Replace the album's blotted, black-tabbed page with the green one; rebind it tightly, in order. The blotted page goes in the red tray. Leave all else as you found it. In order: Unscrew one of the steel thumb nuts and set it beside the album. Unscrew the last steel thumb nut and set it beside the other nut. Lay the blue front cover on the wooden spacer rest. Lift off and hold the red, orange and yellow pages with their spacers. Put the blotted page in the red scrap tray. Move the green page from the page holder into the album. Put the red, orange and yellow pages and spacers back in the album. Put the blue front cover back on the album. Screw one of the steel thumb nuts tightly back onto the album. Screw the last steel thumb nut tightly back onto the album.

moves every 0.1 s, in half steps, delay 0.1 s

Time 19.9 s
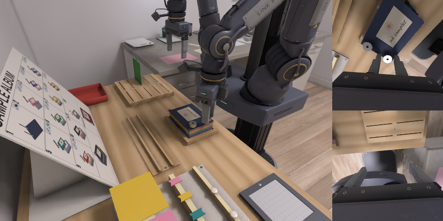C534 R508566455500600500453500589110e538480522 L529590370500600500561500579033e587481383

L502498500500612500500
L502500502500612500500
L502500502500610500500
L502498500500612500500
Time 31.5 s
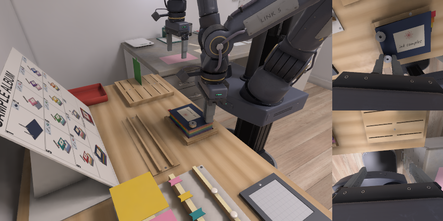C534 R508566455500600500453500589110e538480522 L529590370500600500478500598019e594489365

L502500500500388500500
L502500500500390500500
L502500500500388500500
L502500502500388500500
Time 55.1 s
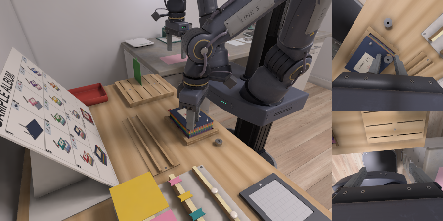C534 R508566455500600500453500589110e538479522 L516590363500600500446500416032e580487373

L502500502500610500500
L502500502500610500500
L502498500500612500500
L500498500500612500500
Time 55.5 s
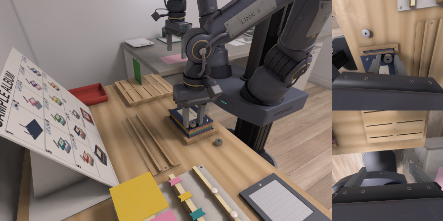C534 R508566455500600500453500589110e538479522 L516590363500600500402500483032e581488369

L500500502500612500500
L502500502500612500500
L502498502500612500500
L502498500500612500500
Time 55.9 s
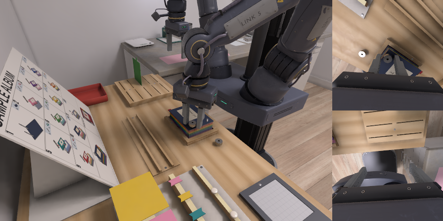C534 R508566455500600500453500589110e538479522 L516590363500600500421500562032e583491365

L502498500500612500500
L500498502502602500500
L500500502500564500500
L502500500500524500500
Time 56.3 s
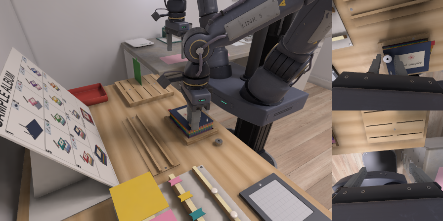C534 R508566455500600500453500589110e538479522 L516590363500600500486500599032e584493361

hold
L502498500500500500478
hold
hold
hold
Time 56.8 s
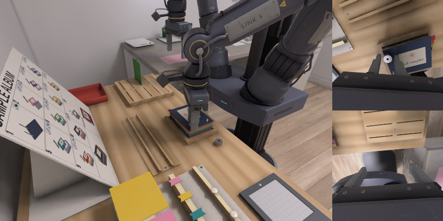C534 R508566455500600500453500589110e538479522 L516590363501600500491500600032e584493360

hold
hold
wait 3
L500498502500454500500
L500498502500406500500
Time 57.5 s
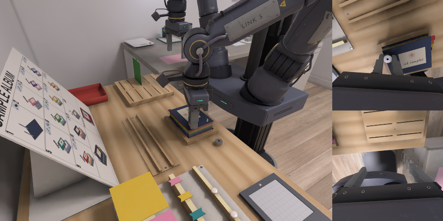C534 R508566455500600500453500589110e538479522 L516590363501600500491500600019e584493360

L500498502500388502500
L502498502500388502500
L502498502500388500500
L502498502500388500500
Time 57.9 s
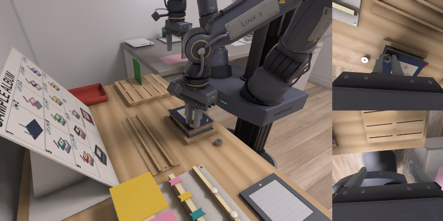C534 R508566455500600500453500589110e538479522 L516590363500600500425500566019e583491364

L500498500500386500500
L500498500500388500500
L500498500500388500500
L502498502500388500500
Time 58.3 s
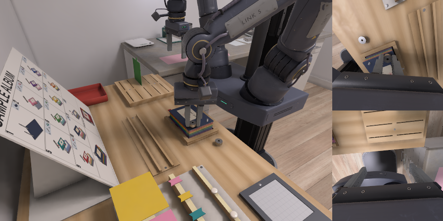C534 R508566455500600500453500589110e538479522 L516590363500600500401500489019e582489368

L502498502500388500500
L502498502500388500500
L502498502500390500500
L502498502500386500500
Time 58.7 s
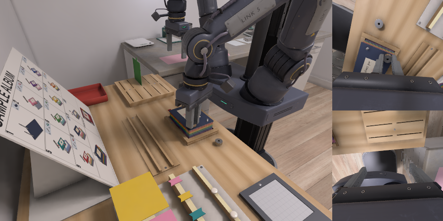C534 R508566455500600500453500589110e538479522 L516590363500600500441500419019e580487372

L502498502500386500500
L502500502500388500500
L502500502502386500500
L502498502502386500500
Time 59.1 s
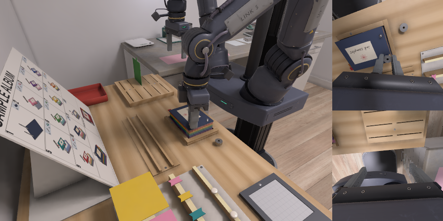C534 R508566455500600500453500589110e538479522 L516590363500600500521500402019e579485376

L502498502500390500500
L502498502500390500500
L502498502500388500500
L502498504500390500500
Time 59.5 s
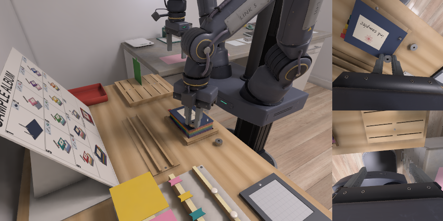C534 R508566455500600500453500589110e538479522 L516590363500600500587500451019e576484381

L502498504500388500500
L502500504502388500500
L502500502502390500500
L500498504500388500500
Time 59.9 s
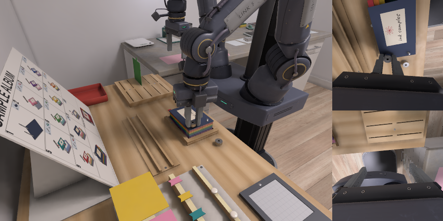C534 R508566455500600500453500589110e538479522 L516590363500600500595500532019e574483386

L500498504500388500500
L502498502500386500500
L502500502500388500500
L502498502500396500514
